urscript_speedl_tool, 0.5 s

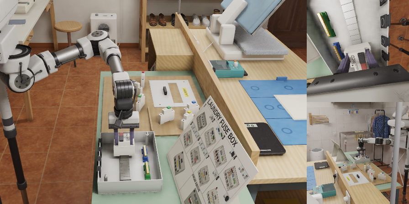R -80 800 1079, 1 100 0, -100 1 -10, 44. Base. Camera 881, 2 50 87, 100 -4 0

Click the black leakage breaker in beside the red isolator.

speedl(in_tool([-0.009, -0.002, 0.011, 0.00, 0.00, 0.00]), a=5)
rq_move(175)
set_base([0.000, 0.000, 0.000])
